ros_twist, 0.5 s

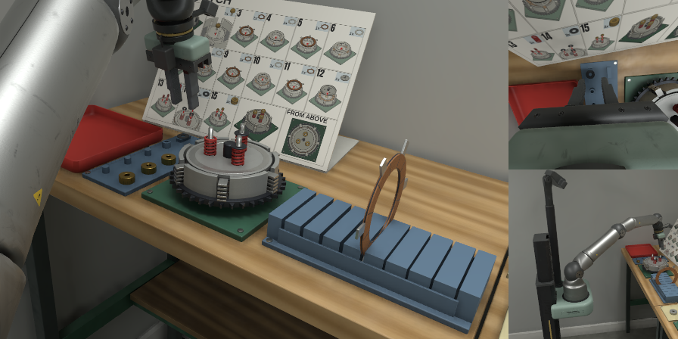R 699 358 86, 22 0 -98, 0 -100 0, 30. Camera 23 -224 372, 77 48 -43, 55 -83 7

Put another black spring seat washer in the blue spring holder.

twist: {linear: {x: -0.095, y: -0.165, z: 0.078}, angular: {x: 0.00, y: 0.19, z: 0.00}}
gripper: {position: 0.030}
